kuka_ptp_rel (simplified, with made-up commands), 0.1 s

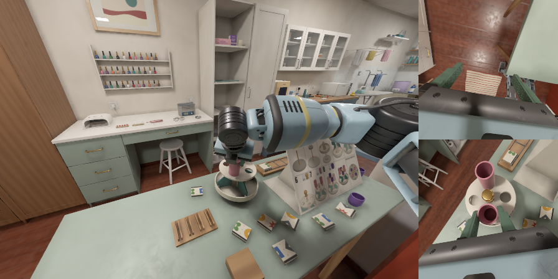R joints 145 43 -107 108 75 -93 -75, 569 -277 179, 40 -36 -84, -68 -73 -1, 40. L joints 139 91 -88 127 -78 107 -142, 344 428 169, 1 0 -100, 0 -100 0, 110. Torso joints 362. Base. Camera 215 -34 474, 83 -33 -44, -37 -93 0

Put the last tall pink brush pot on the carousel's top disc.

R: PTP_REL {A1 -0.19, A2 0.05, A3 -0.07, A4 0.26, A5 -0.19, A6 0.08, A7 0.29}
R: GRIP(37.2)
